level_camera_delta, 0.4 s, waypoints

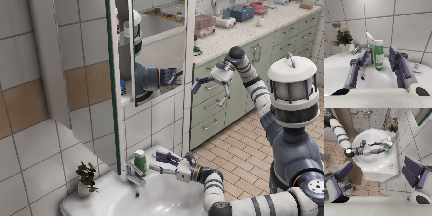R 178 710 1295, -57 60 -56, -76 -14 63, 120. L -16 909 1145, -93 -5 36, 36 0 93, 58. Camera 999, 0 50 86, 100 0 0

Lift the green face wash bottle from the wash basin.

R500500500500500500460 L454514519500501500500
